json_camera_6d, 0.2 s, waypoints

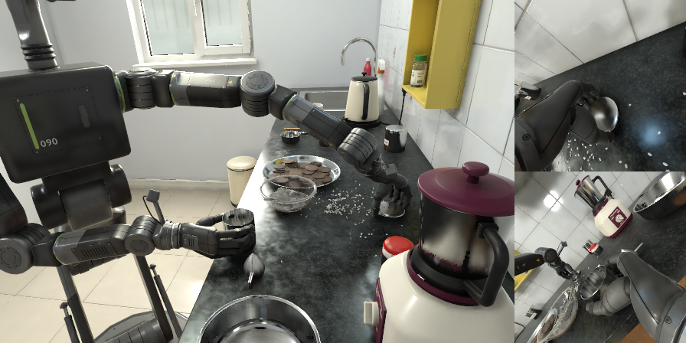R -43 123 784, 80 -22 56, 60 30 -74, 68, tips 15 5 125, 21 88 126, 4 89 125, -12 90 122, -28 89 109. L 355 101 880, 8 90 43, -94 21 -27, 72, tips 15 -2 125, 21 -88 125, 4 -89 125, -13 -81 121, -28 -84 109. Camera 1410, -6 -90 -42
{"right": {"position": [-0.043, 0.123, 0.784], "rotation": [0.009, -0.928, -0.372, 0.598, 0.303, -0.742], "gripper": 0.068, "thumb": [0.015, 0.005, 0.125], "index": [0.021, 0.088, 0.126], "middle": [0.004, 0.089, 0.125], "ring": [-0.012, 0.090, 0.122], "little": [-0.028, 0.089, 0.109]}, "left": {"position": [0.355, 0.101, 0.880], "rotation": [0.335, 0.381, -0.862, -0.939, 0.212, -0.272], "gripper": 0.072, "thumb": [0.015, -0.002, 0.125], "index": [0.021, -0.088, 0.125], "middle": [0.004, -0.089, 0.125], "ring": [-0.013, -0.081, 0.121], "little": [-0.028, -0.084, 0.109]}}

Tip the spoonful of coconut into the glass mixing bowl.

{"right": {"position": [-0.050, 0.119, 0.782], "rotation": [0.008, -0.928, -0.373, 0.599, 0.303, -0.741], "gripper": 0.054, "thumb": [0.016, 0.027, 0.124], "index": [0.021, 0.077, 0.126], "middle": [0.004, 0.083, 0.125], "ring": [-0.013, 0.085, 0.122], "little": [-0.028, 0.090, 0.109]}, "left": {"position": [0.355, 0.101, 0.881], "rotation": [0.336, 0.389, -0.858, -0.940, 0.200, -0.277], "gripper": 0.057, "thumb": [0.016, -0.034, 0.122], "index": [0.021, -0.071, 0.124], "middle": [0.004, -0.080, 0.125], "ring": [-0.013, -0.079, 0.121], "little": [-0.028, -0.084, 0.109]}}
